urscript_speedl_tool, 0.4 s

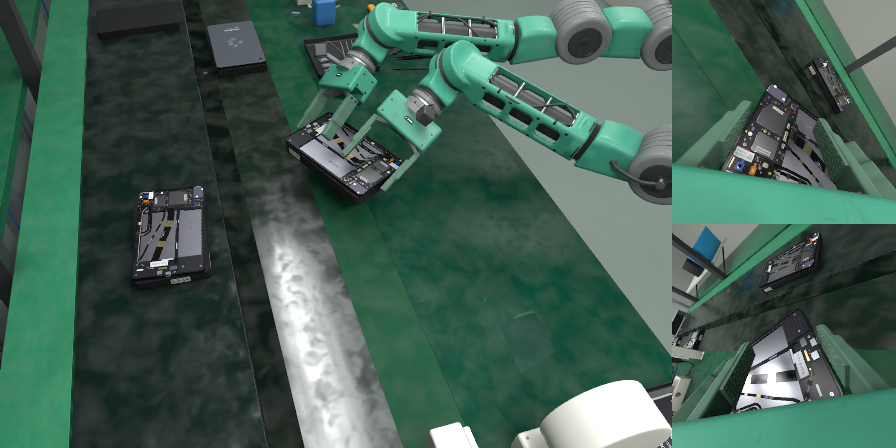R -33 675 864, -54 50 -67, -53 41 74, 83. L 62 681 761, -67 54 -52, -74 -40 54, 84. Base. Camera 781, 1 74 68, 100 -1 0

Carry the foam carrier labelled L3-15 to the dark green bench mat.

speedl(in_tool([0.000, 0.000, 0.000, 0.00, 0.00, 0.00]), a=5) # right
rq_move(60) # right
speedl(in_tool([0.000, 0.000, 0.000, 0.00, 0.00, 0.00]), a=5) # left
rq_move(59) # left
set_base([-0.214, 0.085, -0.406])
